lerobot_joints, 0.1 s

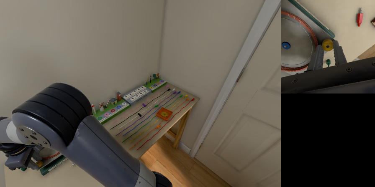R joints -33 37 76 1 66 152, 474 272 868, 0 1 -100, -87 49 1, 24. Torso joints 390. Base. Camera 5 97 1428, 59 -52 -62, -66 -75 0
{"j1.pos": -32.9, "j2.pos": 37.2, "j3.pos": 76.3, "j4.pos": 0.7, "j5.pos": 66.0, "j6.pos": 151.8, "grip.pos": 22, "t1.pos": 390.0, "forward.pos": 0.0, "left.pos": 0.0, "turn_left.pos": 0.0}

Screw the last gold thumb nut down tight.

{"j1.pos": -32.9, "j2.pos": 37.2, "j3.pos": 76.3, "j4.pos": 0.6, "j5.pos": 66.0, "j6.pos": 158.3, "grip.pos": 12, "t1.pos": 390.0, "forward.pos": -0.1, "left.pos": 0.1, "turn_left.pos": 0.0}
